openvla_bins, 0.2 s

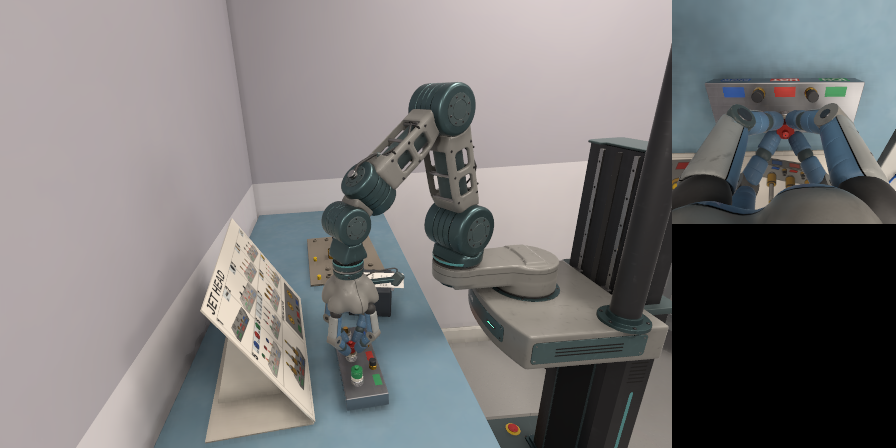R 34 242 762, 6 94 35, -61 31 -73, 17, tips 0 -14 157, 16 0 157, 0 22 157, -19 0 156. Base. Camera 568, -6 -93 -35

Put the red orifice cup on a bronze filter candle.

128 130 128 128 128 128 2 128 128 128 128 128 128 128 128 128 128 128 128 128 128 128
